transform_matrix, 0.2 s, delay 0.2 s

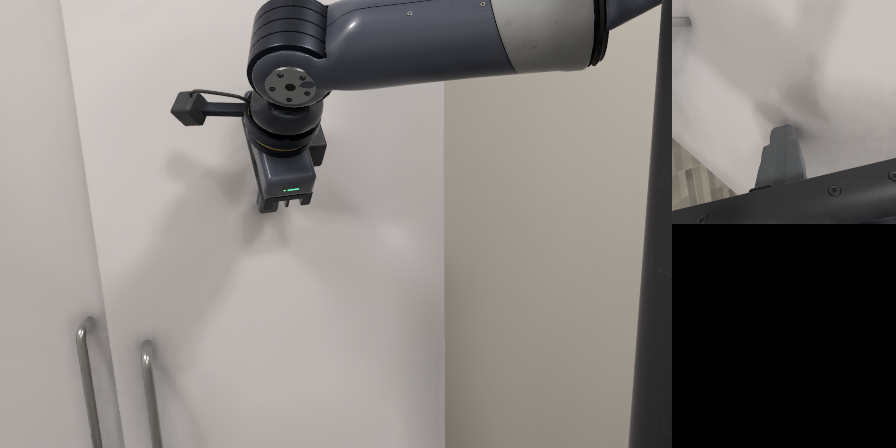R 279 435 1237, 69 21 -69, 66 22 72, 0. Camera -421 360 1390, 97 0 -25, -1 -100 -5
matrix: -0.299 0.659 0.690 0.279 0.954 0.217 0.207 0.435 -0.014 0.721 -0.693 1.237; gripper: 0.000

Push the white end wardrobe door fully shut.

matrix: -0.230 0.651 0.723 0.305 0.972 0.192 0.136 0.440 -0.050 0.734 -0.677 1.237
